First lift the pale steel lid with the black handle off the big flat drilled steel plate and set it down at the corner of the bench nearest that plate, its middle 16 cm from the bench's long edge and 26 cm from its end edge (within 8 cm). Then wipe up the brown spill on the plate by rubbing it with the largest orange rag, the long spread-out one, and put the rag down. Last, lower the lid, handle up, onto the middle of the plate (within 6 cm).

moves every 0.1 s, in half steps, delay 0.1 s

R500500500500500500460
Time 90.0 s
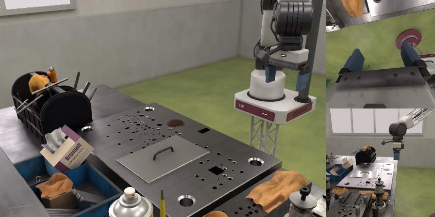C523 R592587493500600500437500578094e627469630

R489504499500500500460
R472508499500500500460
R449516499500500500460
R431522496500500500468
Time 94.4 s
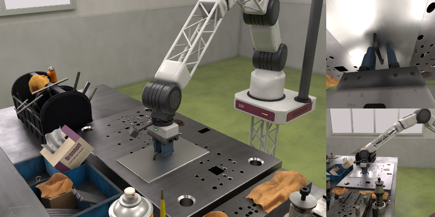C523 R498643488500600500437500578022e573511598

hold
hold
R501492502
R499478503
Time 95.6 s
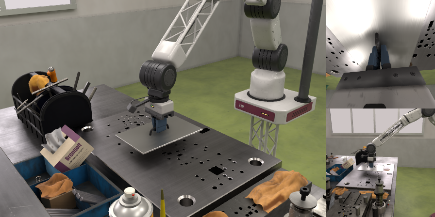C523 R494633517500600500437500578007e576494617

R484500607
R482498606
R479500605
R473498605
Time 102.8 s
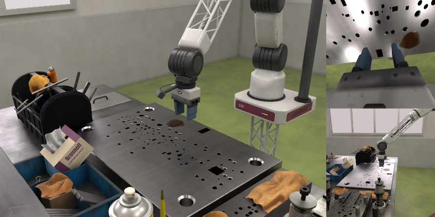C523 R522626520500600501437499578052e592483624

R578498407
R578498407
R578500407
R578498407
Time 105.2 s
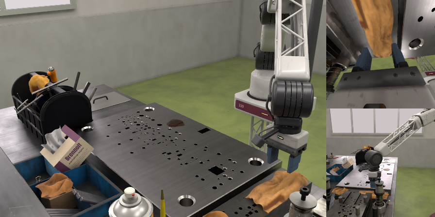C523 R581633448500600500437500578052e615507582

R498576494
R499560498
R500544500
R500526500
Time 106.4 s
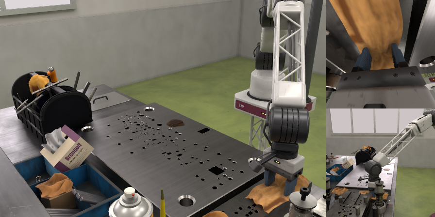C523 R580649447500600500437500578052e613516576

hold
R500506500500500500490
R500506500500500500490
R501506502500500500490
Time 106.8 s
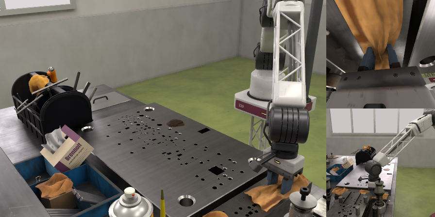C523 R580649447500600500437500578032e613516576

R501506502500500500490
R500506500500500500490
R500506500500500500490
R501506502500500500494
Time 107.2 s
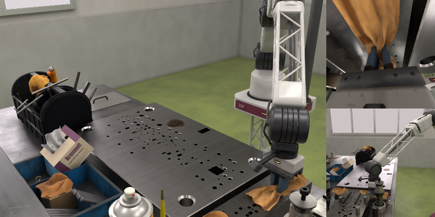C523 R580649447499600500437500578013e613516576

R501506502500500500494
hold
hold
hold
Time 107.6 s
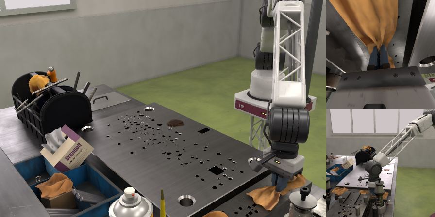C523 R580649447499600500437500578004e613516576

hold
hold
hold
hold
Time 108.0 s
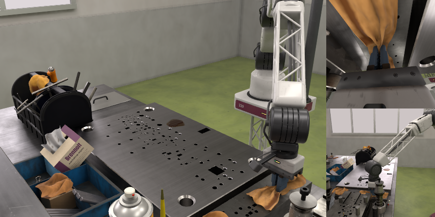C523 R580649447499600500437500578004e613516576

hold
hold
hold
hold
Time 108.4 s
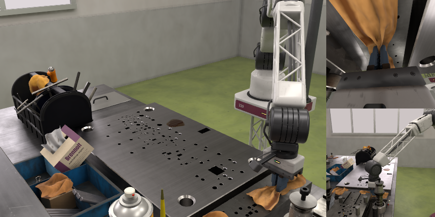C523 R580649447499600500437500578004e613516576

hold
hold
hold
hold
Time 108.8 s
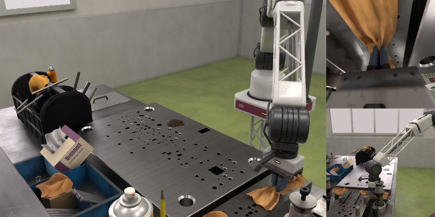C523 R580649447499600500437500578004e613516576

hold
hold
hold
hold
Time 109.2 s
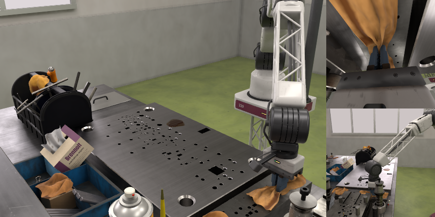C523 R580649447499600500437500578004e613516576

hold
hold
hold
hold
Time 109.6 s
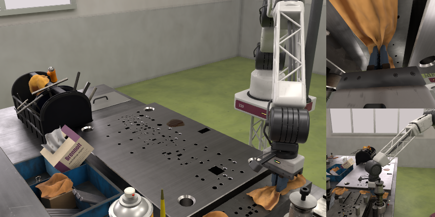C523 R580649447499600500437500578004e613516576

hold
hold
hold
hold
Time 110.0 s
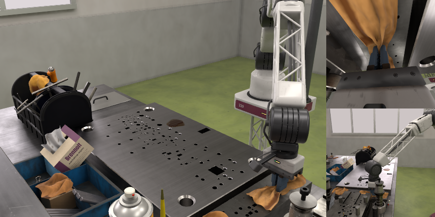C523 R580649447499600500437500578004e613516576

hold
hold
hold
hold
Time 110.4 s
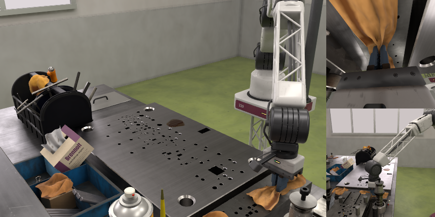C523 R580649447499600500437500578004e613516576

hold
hold
hold
hold
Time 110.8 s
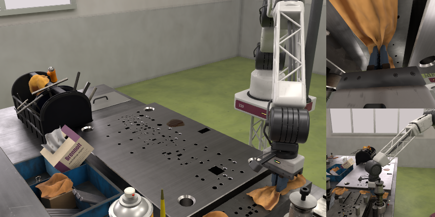C523 R580649447499600500437500578004e613516576

hold
hold
R500504500
R501488502
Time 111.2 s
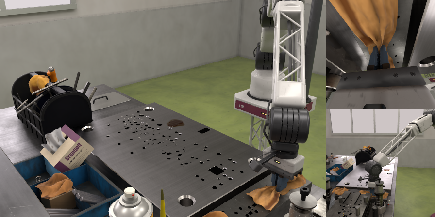C523 R580649447499600500437500578004e613516576

R499466503499500498495
R493438509
R484426520
R465432546
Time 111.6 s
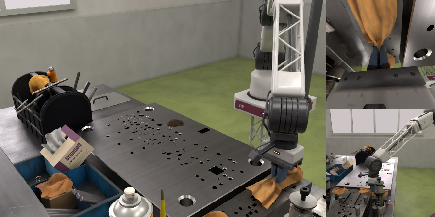C523 R579640449500600499437501578003e613512579

R448450571
R439474587
R436492590
R435500592
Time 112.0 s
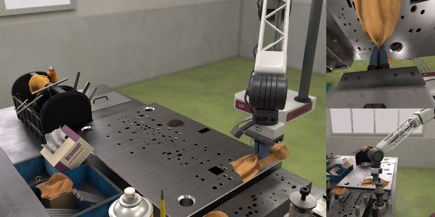C523 R567631466500600499437501578003e609499593

R433500593503500501500
R432498591
R432500591e472464548
R435502592
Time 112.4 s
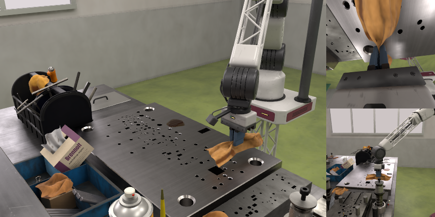C523 R552631486500600500437500578003e603492604

R435500592
R435498592
R432500591
R434500591
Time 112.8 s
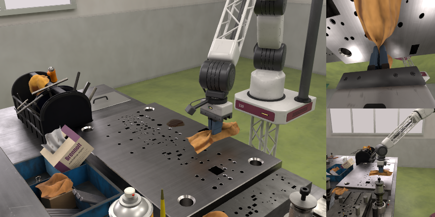C523 R540631504500600500437500578003e599487613

R434500591
R434498591
R435504592
R435514588
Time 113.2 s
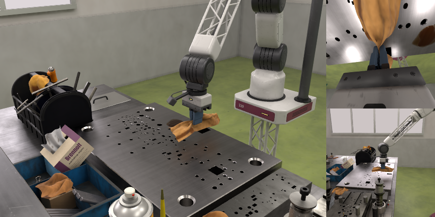C523 R524631526500600500437500578003e593482626

R443532579
R460546556
R478556533
R490550514
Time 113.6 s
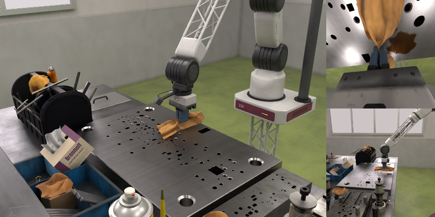C523 R515640538500600500437500578003e586484628

R495534504
R500516500
hold
hold
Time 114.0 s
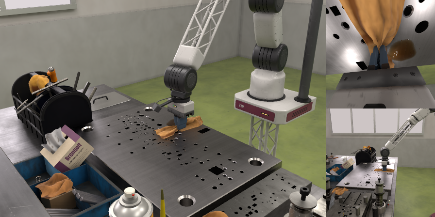C523 R515645539500600500437500578003e585486627

hold
R491502510
R476506523
R459508546
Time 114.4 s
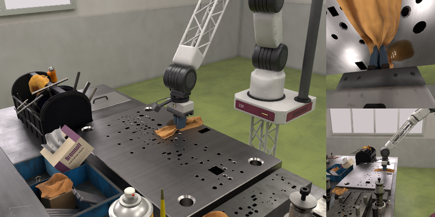C523 R513645541500600500437500578003e584486627

R446506571
R448506582
R464506572
R491506541
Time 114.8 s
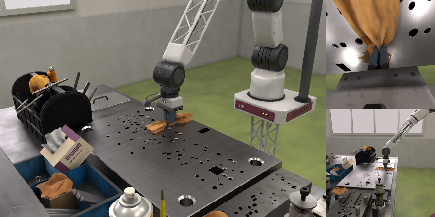C523 R503645554500600500437500578003e580485633

R523506505
R550506468
R568506438
R565506431
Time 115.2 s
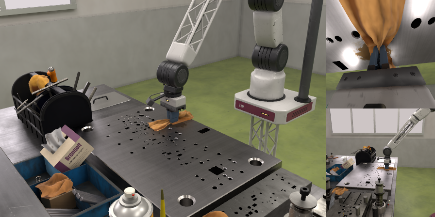C523 R509645553499600500437499578003e582483635

R551506440
R523506469
R491506505
R465506540
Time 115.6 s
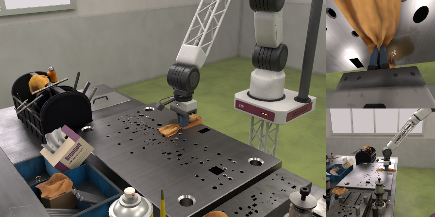C523 R517645544500600500437499578003e586484630

R446506570
R447506580
R464506572
R492506543
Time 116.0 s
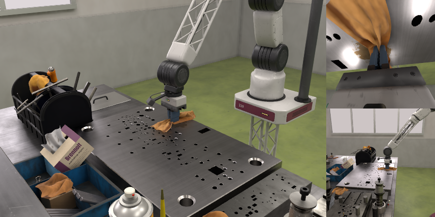C523 R507645559500600500437500578003e582482637

R523506507
R550506468
R568508438
R565508431
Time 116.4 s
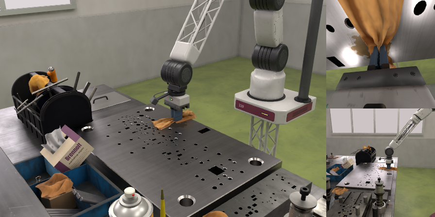C523 R515645554499600500437499578003e586482635

R551506440
R525506468
R493508505
R464506542
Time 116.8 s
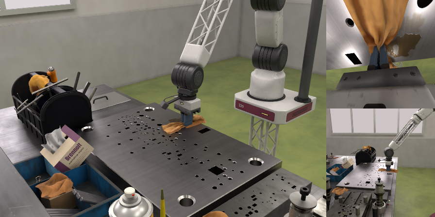C523 R520645547500600500437500578003e588483632

R446506571
R448508582
R464506572
R492506543
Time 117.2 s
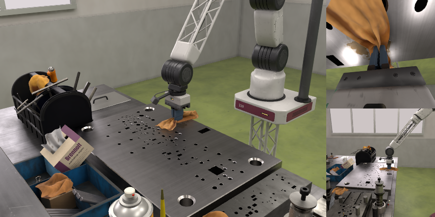C523 R511645560500600500437500578003e585481638

R523506505
R550506468
R568506438
R565506431
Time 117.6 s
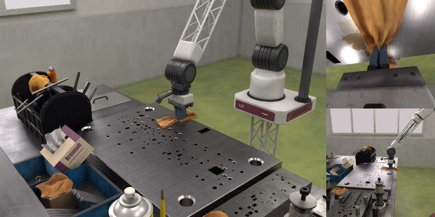C523 R519645557499600500437499578003e589480637

R551506440
R523506469
R491506505
R464506542
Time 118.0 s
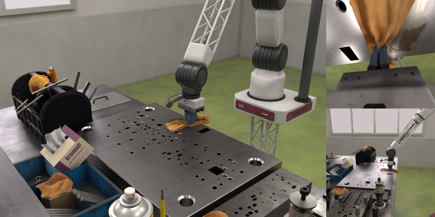C523 R525645550500600500437499578003e591481634

R446506571
R447506580
R463506570
R491506541
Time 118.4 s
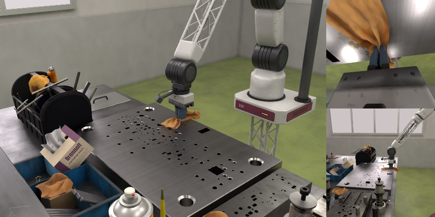C523 R515645563500600500437500578003e587480640

R523506507
R548506468
R565506437
R561506426
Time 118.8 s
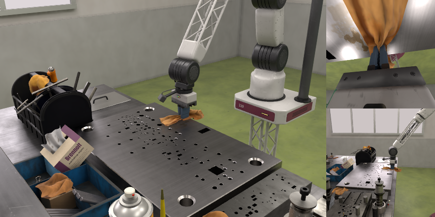C523 R520645562499600500437499578003e589479641

R545508436
R527506457
R512506479
R504508492
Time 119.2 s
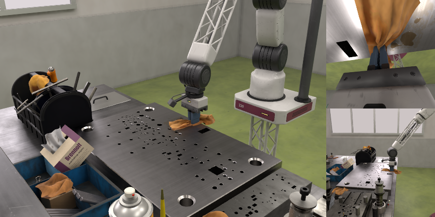C523 R529645551499600501437499578003e593480635

hold
hold
R489506512499492498500
R471506531499478498500
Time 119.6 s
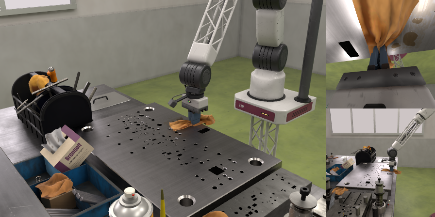C523 R528645551500600500435500576003e593480635

R449506556500468500500
R435506575500466500500
R434506584500464500500
R443506579501464502500
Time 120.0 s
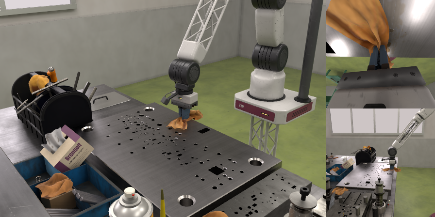C523 R518645563500600499421501561003e589479640

R468506554503464501500
R501506515502464499500
R533506472502472499500
R557506438500486500500
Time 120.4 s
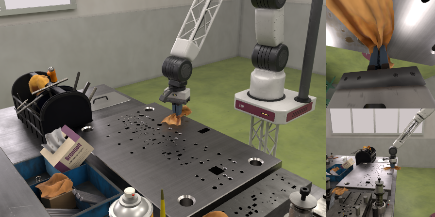C523 R513645571500600500408500539003e587479645

R559506427
R546506437
R520506466
R488506502
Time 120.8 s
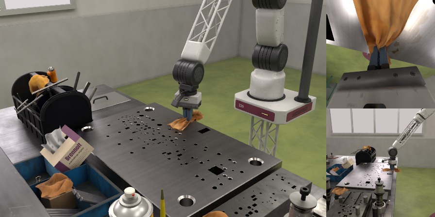C523 R523645557500600500407500536003e591480638

R461506539
R441506567
R441506573
R455506564
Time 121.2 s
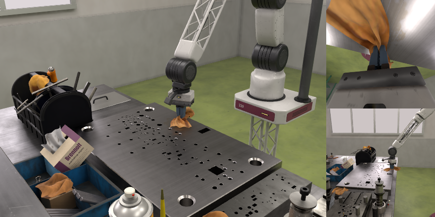C523 R513645568500600499407501536003e587479644

R483506536
R514506497
R541506460
R559506433
